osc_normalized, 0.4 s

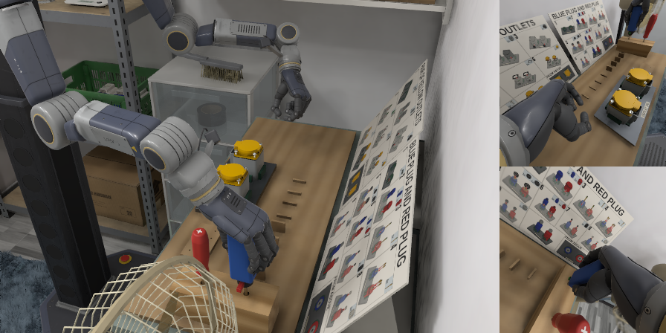R 611 -333 171, 0 0 -100, 100 2 0, 37, tips 16 22 124, 21 74 126, 4 74 125, -12 73 122, -28 70 109. L 522 206 143, -27 -42 -87, -84 54 0, 6, tips 18 -32 107, 18 -62 108, 6 -44 74, -10 -40 66, -22 -39 59. Base. Camera 817 -887 743, -28 78 -55, 95 33 -1

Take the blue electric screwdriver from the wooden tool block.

[0.004, -0.001, 0.316, 0.000, 0.000, 0.000, 0.54, 0.010, 0.076, -0.029, 0.002, -0.044, -0.016, 0.006, -0.018, -0.004, -0.003, -0.009, -0.004, 0.000, 0.000, 0.000, 0.002, -0.002, -0.001, 0.000, 0.000, 0.000, 0.87, 0.000, 0.000, 0.000, 0.000, 0.000, 0.000, 0.000, 0.000, 0.000, 0.000, 0.000, 0.000, 0.000, 0.000, 0.000, 0.000, 0.000, 0.000]
